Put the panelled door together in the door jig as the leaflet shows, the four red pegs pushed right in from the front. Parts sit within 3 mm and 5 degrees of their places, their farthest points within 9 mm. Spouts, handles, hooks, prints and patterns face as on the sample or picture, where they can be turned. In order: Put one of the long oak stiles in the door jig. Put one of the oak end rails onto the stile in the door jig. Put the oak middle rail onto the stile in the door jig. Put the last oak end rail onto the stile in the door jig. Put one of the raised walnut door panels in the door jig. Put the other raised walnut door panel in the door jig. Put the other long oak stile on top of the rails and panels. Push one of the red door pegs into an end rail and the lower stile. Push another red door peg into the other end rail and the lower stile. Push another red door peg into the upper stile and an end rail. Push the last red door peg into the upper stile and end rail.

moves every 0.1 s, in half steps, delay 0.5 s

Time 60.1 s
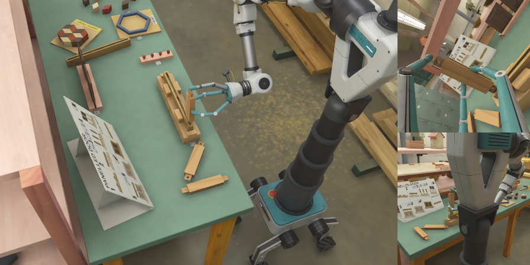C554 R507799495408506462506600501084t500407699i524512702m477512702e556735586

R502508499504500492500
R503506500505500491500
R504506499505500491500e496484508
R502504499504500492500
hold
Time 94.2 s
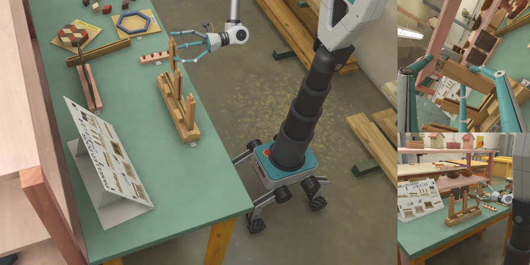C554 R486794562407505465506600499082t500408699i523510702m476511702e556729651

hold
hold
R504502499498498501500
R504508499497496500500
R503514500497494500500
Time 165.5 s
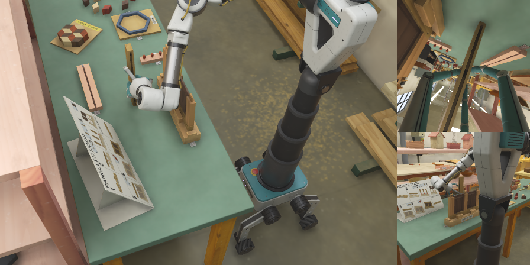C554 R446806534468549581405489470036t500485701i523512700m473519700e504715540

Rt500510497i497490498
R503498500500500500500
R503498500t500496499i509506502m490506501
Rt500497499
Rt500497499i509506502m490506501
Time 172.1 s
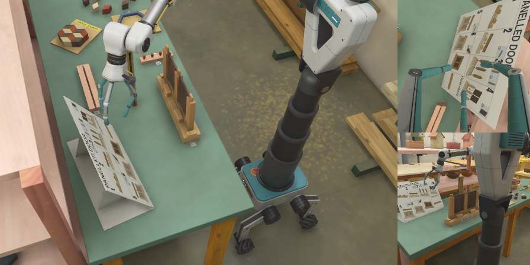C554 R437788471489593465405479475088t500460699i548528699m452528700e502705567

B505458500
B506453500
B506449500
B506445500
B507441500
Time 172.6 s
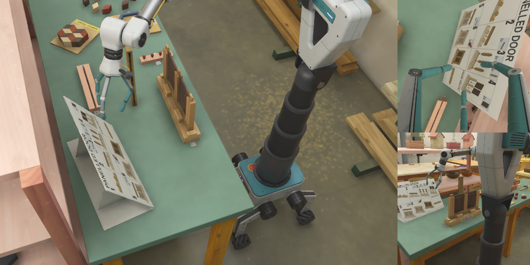C554 R432788478489593465406479475088t500460699i548528699m452528700e498705576

B508438499
B508435499
B508434500
B508433500
B508433500
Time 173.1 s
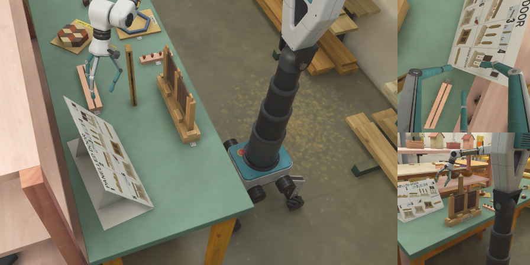C554 R419788503489593465405479475088t500460699i548528699m452528700e485705599

B508434500
B508436500
B507438500
B507441500
B507445499
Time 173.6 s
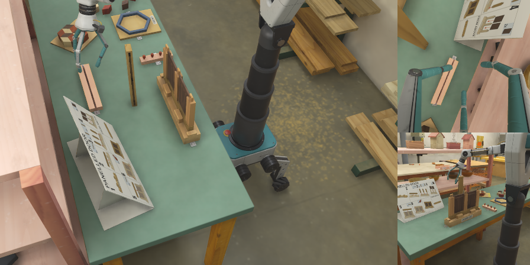C554 R402788535489593465405479475088t500460699i548528699m452528700e468705631

B506449499
B505453500
B505459500
B505465500
B504471500
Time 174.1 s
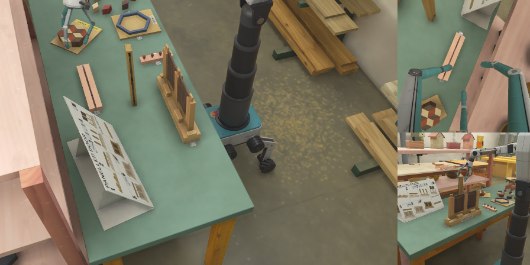C554 R385788566489593465405479475088t500460699i548528699m452528700e451705662

B502478500
B501485500
B501492500
hold
hold
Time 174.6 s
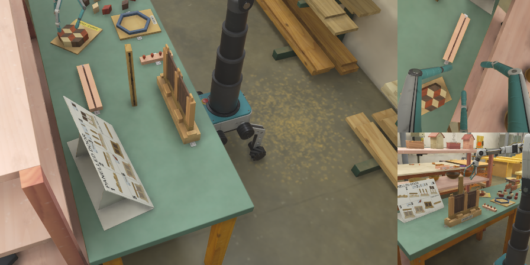C554 R373788588489593465405479475088t500460699i548528699m452528700e439705683

hold
hold
hold
R520506497491500495500
R541512491480500490500
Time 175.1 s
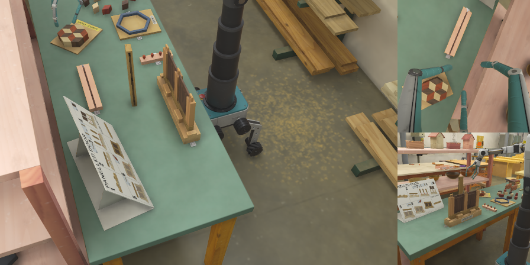C554 R369788594489593465405479475088t500460699i548528699m452528700e435704689

R563522483470500485500
R575524479464498483500
R581528474461496480500
R582528471458496479500
R579528471458494479500
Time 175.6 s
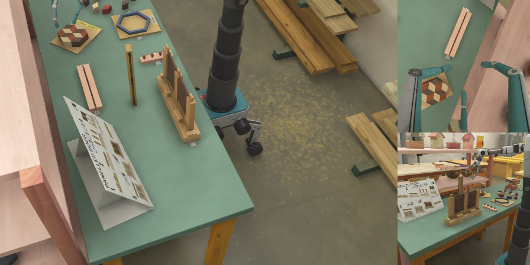C554 R370788593489593464405480475088t500460699i548528699m452528700e435705690

R577528472458494479500
R578528469458492479500e529566523
R579530468457494481500e529570518
R581530464457494481500
R583530460457494481500
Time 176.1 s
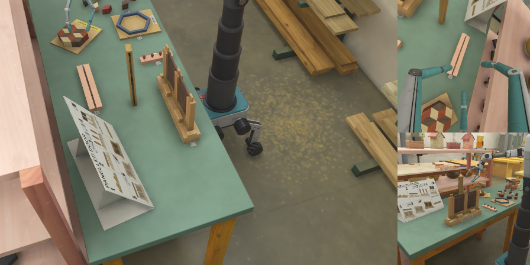C554 R386793587502581442403486478088t500460699i548528699m452528700e439714702

R587530455458494482500
R589530451456494483500
R592530446456496483500
R594530439455498485500
R598530433455498485500e569606451
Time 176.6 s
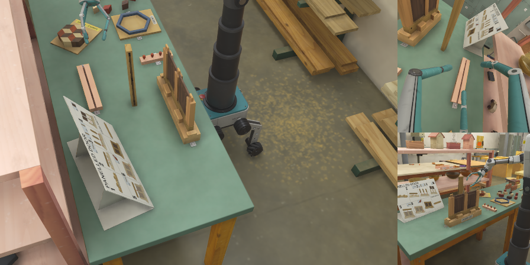C554 R403799579515558420403494477088t500460699i548528699m452528700e445728707

R598530431458498485500e570600440
R587524429465500487500e562584433
R571518432473500491500e552566434
R548508442483500495500e531540445
R530504454490500497500e515522458
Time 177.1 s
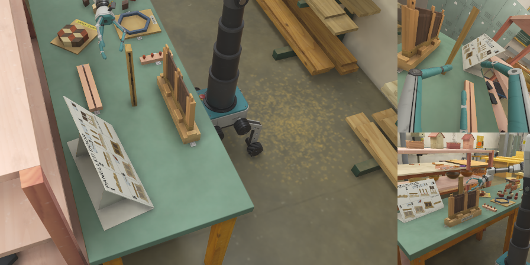C554 R423804568524527407403498474088t500460699i548528699m452528700e456750703

R513500472
R507498487
hold
hold
hold
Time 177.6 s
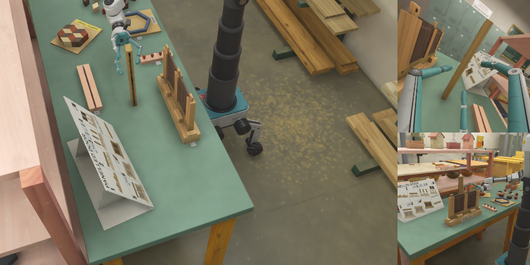C554 R440807553526501403403500474088t500460699i548528699m452528700e469767690

hold
hold
R502498499
hold
R502498499
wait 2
R504498492501500502500
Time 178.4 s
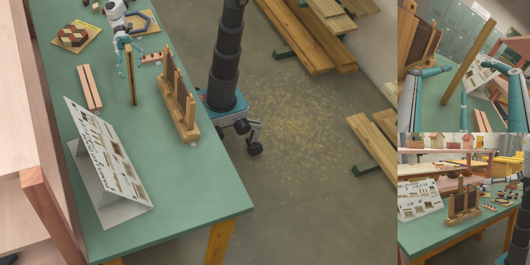C554 R441807550526499403403500474088t500460699i548528699m452528700e469768688

R508498484
R514498469
R516500459
R517500456
R513500462
R511498466
R512498470
R510498474
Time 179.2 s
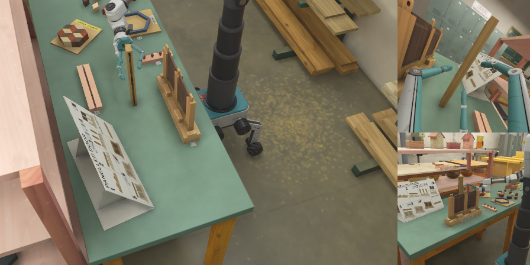C554 R442807546526500403403500474088t500460699i548528699m452528700e469768686

R506498482
R504498492
hold
hold
hold
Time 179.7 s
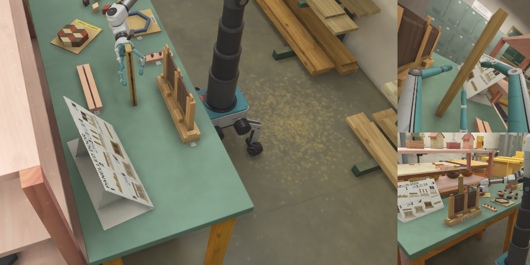C554 R444807539526500403403500474088t500460699i548528699m452528700e470769680

Rt500512500i489493500m511493500
Rt500507503i486491500m515491500
Rt500507502i486492500m514492500
Rt500508501i488493500m513493500
Rt500512500i490494500m510494500
Rt500512500m507496500
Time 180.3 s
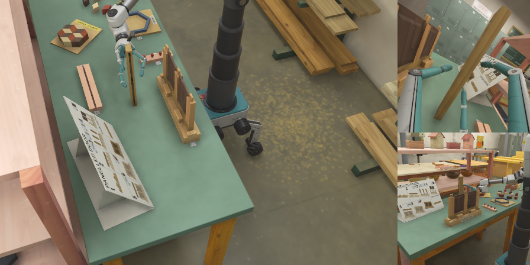C554 R445807537526500403403500474087t500460699i548528699m452528700e470769678

Rt500512499i496498500
Rt500513498
R503498498t500514497
Rt500514497i499497500m501497499
Rt500516495i498494499m501494498
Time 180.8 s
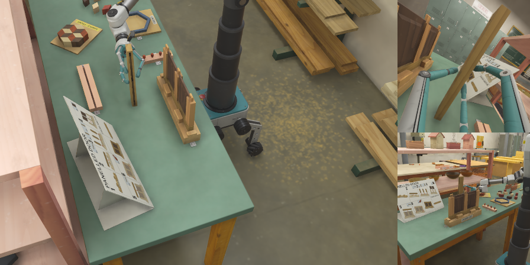C554 R445807537526500403403500474043t500478701i527515700m473515700e470769678

Rt500517495i498489499m502490498
Rt500518493i497485497m502487497
Ri496483497m503484497
R502492499
R503478500
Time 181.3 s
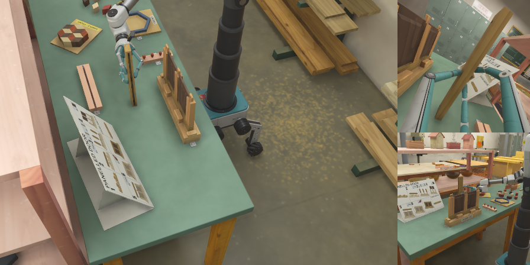C554 R445807537526500403403500474037t500488701i526519700m474518700e470769678

R501462502502498503500
R499448506505496509500e467470529
R493444511506492518500e453456531
R486446518509488528500
R482450522512484534500
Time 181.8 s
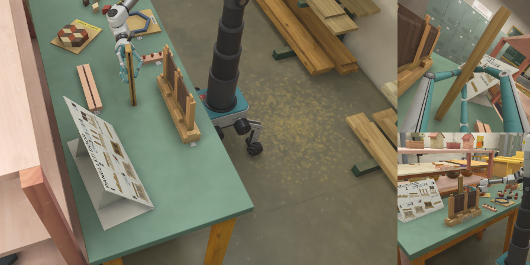C554 R445807537526500403403500474036t500487701i525516699m474516699e470769678

R480452526515482539500
R480454526515480542500
R481454528515480542500
R481454528515480542500
R481454528515482542500
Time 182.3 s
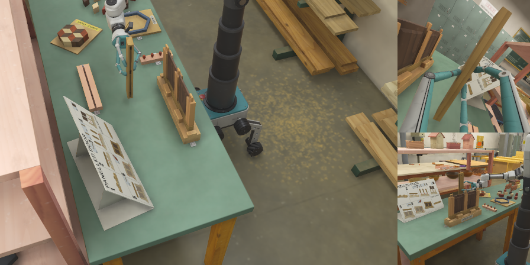C554 R443798539530508405405490469036t500487701i525516699m474515699e463763684

R481454525515482542500
R483454526515482542500e460424514
R483454526515480542500
R483454526515480542500
R484454525515480542500
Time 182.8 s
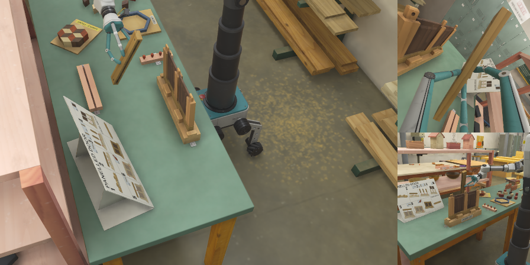C554 R439790546538528412418467454036t500486701i525516699m474515699e451748689

R486456524515480542500
R487458523512478541500
R486460521511476540500
R488464520510474538500
R489466519510474538500
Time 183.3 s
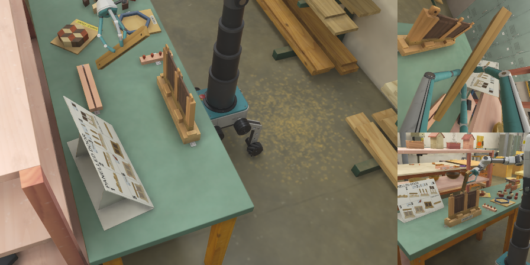C554 R434782553538550422439450439036t500486701i525516699m474515699e443732692

R491470517508472537500
R491472517509468534500
R492476516508466532500e490464487
R493478513506464531500
R494480512506464531500
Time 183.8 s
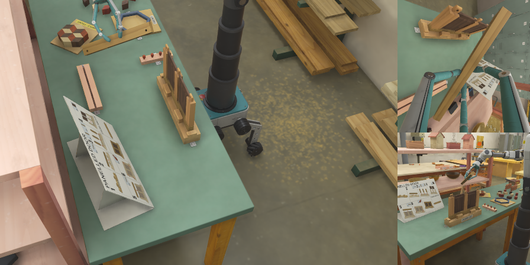C554 R430775558533567433467442426036t500486701i525516699m474515699e439720693

R494478512505464532500
R494478512505464532500
R494480512503462530500
R494480512506462531500
R496480514506464531500
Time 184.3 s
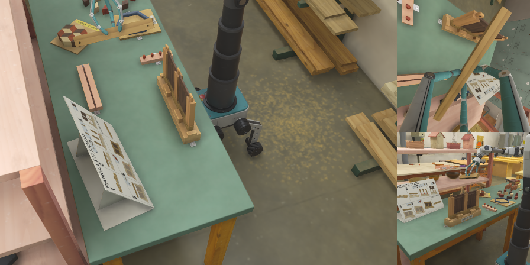C554 R427771563529578444501441419036t500486701i525516699m474515699e437712690

R497480512506464531500
R497480512505464529500e498476497
R499484511504470525500e498478497
R498486507502478519500e498480501
R501490504501486512500e500492503
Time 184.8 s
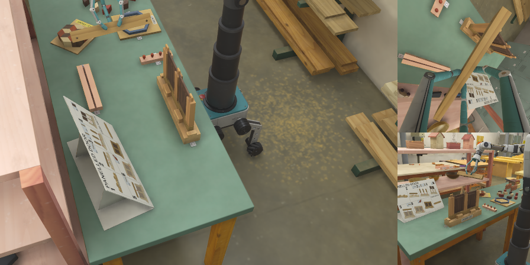C554 R425767566524586455536449422036t500486701i525516699m474515699e435707687

Re499494498
hold
hold
hold
B500501500
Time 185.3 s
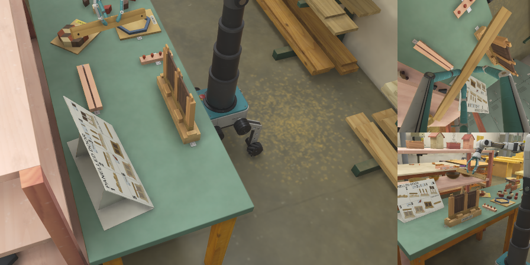C554 R423765569517591462561460432036t500486701i525516699m474515699e434702686

B497505500
B492512500
B486520500
B481529500
B477536500
R508498491501500502500 B473542500
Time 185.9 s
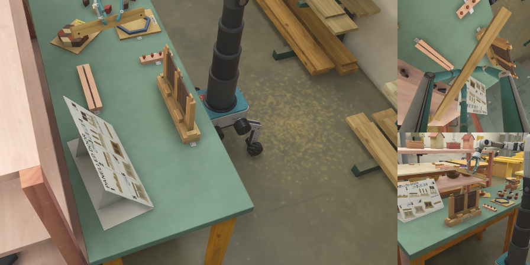C554 R423764570517591463563461433036t500486701i525516699m474515699e434701685

R505498493 B469547500
B465551500
B464553500
B463555500
B463555500
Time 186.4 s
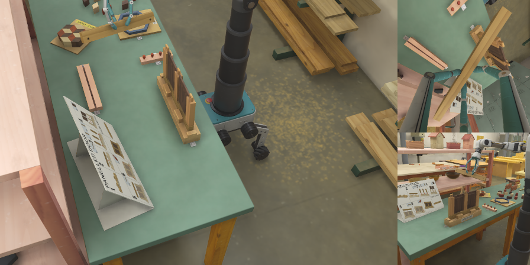C554 R435764562517591462563461433036t500486701i525516699m474515699e446701675

B463554500
B465552500
B467549500
B470545500
B474539500
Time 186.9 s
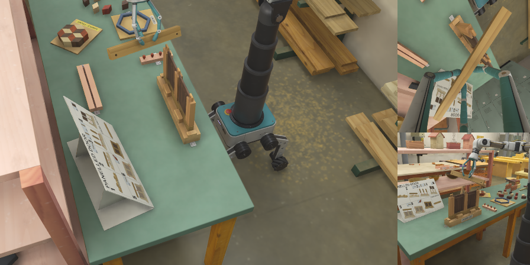C554 R464764541516591463563461433036t500486701i525516699m474515699e475701656

B479532500
B484524500
B489516500
B494508500
hold
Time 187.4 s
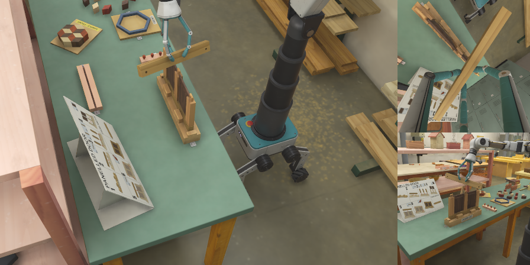C554 R492764522516591463563461433036t500486701i525516699m474515699e503701638

hold
hold
hold
hold
hold
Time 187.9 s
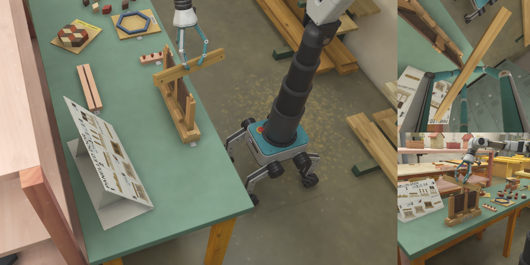C554 R504764514516592463563462433036t500486701i525516699m474515699e515701631

hold
hold
hold
hold
R501498502500494503500
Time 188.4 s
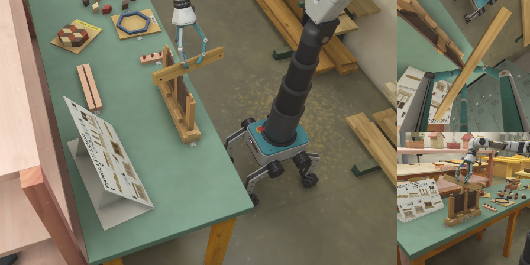C554 R503764515517591463563461433036t500486701i525516699m474515699e514701631

R500498503502488506500
R497500505504478512500
R493500508505470516500
R493502511508462519500
R491500512508460519500
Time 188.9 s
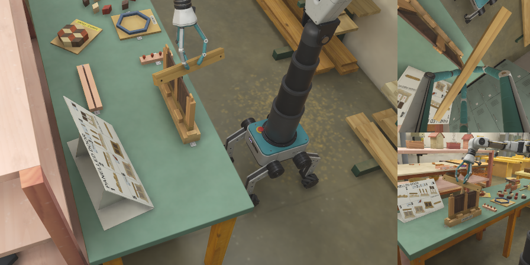C554 R503764515517591463563461433036t500486701i525516699m474515699e514701630

R491500512509458521500
R491500512509458521500
R491502512509458518500
R491502512509458518500
R490502510511458517500e499486483
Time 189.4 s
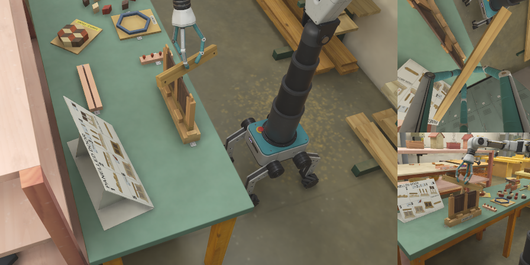C554 R501765517514594469579470446036t500486701i525516699m474515699e514700628

R490502510511458517500e499484483
R491502512511458514500
R491502512511458514500
R491502512511456514500
R490502510511456511500
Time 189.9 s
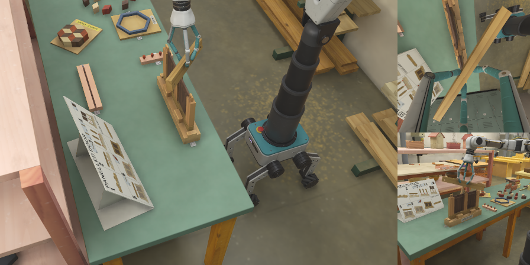C554 R498766520509597479595485472036t500486701i525516699m474515699e514699625

R491502512513456510500
R491504512513458510500
R493508511511460511500
R495512509510466510500
R498522507508476507500
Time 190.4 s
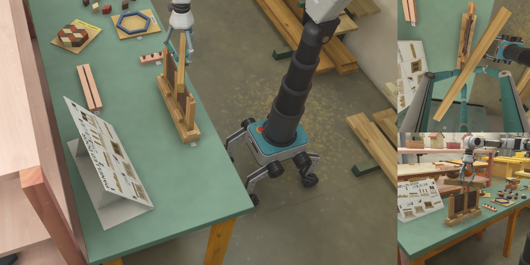C554 R495768524503599489600497504036t500486701i525516699m474515699e514696621

R500528503
R500524500501494502500
hold
R504502499
hold
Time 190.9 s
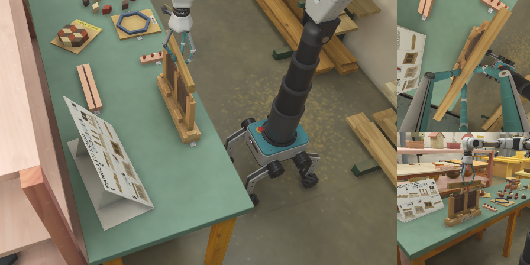C554 R493770527498600498595502533036t500486701i525516699m474515699e514695618

R504496499
hold
R503498500
R504500499e500496503
R504506499501500502500
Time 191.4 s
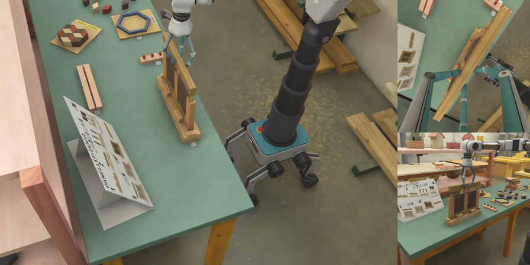C554 R492774527497600499593503537036t500486701i525516699m474515699e514697617

R507512499502500503500
R507514499502500503500
R507516499502500503500
R506516501
R504514499
R504510499
R504508499
